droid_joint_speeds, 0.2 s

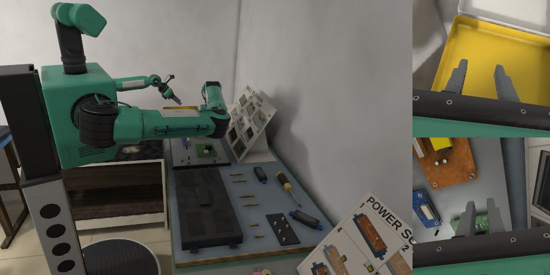R joints 80 2 -81 67 -103 94 -2, 645 86 102, -1 -1 -100, 92 -40 0, 18. L joints 27 69 -26 90 -103 48 -9, 670 545 95, 68 -19 -71, -27 -96 0, 42. Torso joints 650. Base. Camera -14 -1014 684, 45 78 -45, 87 -49 3

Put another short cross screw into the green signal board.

[-0.03, 0.67, 0.01, 0.73, 0.03, 0.02, 0.00, 0.84, -0.01, 0.00, 0.00, -0.01, 0.02, -0.01, -0.02, 0.62, 0.000, 0.000, 0.000, 0.00]
